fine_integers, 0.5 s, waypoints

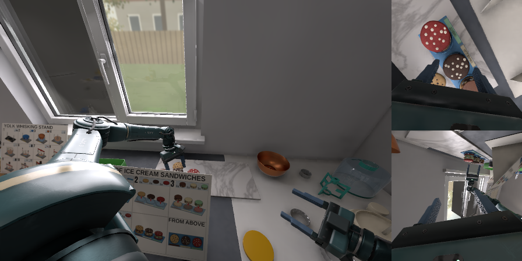R 477 -26 210, 19 97 -16, -94 14 -30, 80. L 428 452 86, -4 -31 -95, -98 20 -2, 80. Base. Head 39 30. Camera 100 57 616, 67 54 -50, 63 -78 0
47677,-2595,21034,-13381,11906,7756,7997,42804,45243,8561,18331,-22398,3091,7992,0,0,0,6799,5226

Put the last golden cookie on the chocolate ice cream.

47676,-2607,21033,-13375,11900,7761,7997,47860,49761,8352,18558,-27152,-1182,7992,2,3,0,6786,5226
